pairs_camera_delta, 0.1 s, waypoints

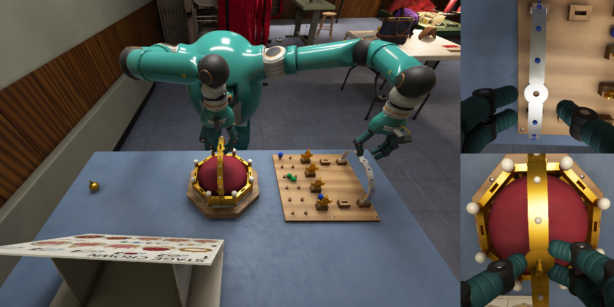R -31 -18 630, 3 71 70, 100 -3 -1, 16, tips 0 -17 145, 12 17 146, -12 16 146. L 437 -2 651, 1 71 71, -100 0 2, 33, tips 0 26 145, 12 -25 147, -12 -25 147. Base. Camera 1421, -2 -72 -70

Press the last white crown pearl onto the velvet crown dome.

R: position x=+0 y=+0 z=+0 grip=-14 thumb thumb_x=+0 thumb_y=+14 thumb_z=-6 index index_x=+0 index_y=-11 index_z=-4 middle middle_x=+0 middle_y=-12 middle_z=-5 | L: position x=+1 y=+1 z=+1 rotation rx=+0.0 ry=+0.3 rz=+0.0 grip=-1 thumb thumb_x=+0 thumb_y=+0 thumb_z=+0 index index_x=+0 index_y=+0 index_z=+0 middle middle_x=+0 middle_y=+0 middle_z=+0 | base forward=+0 left=-1 turn_left=+0.0
